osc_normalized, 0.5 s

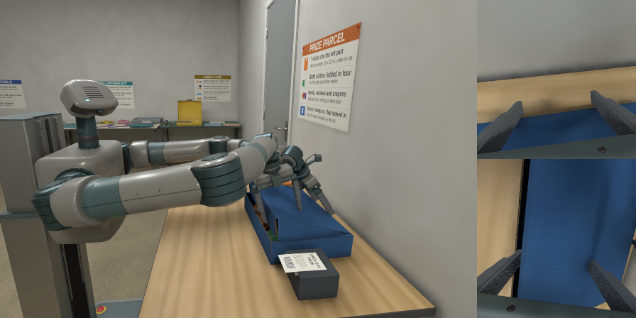R 701 -81 879, 27 2 -96, 96 5 27, 121. L 914 45 841, 58 3 -81, 6 -100 0, 125. Base. Camera 437 -907 1302, 12 96 -26, 99 -12 1

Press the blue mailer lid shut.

[-0.018, 0.001, -0.006, 0.004, 0.003, 0.000, -0.84, 0.001, 0.002, 0.000, 0.000, 0.000, 0.000, -0.95, 0.000, 0.000, 0.000]
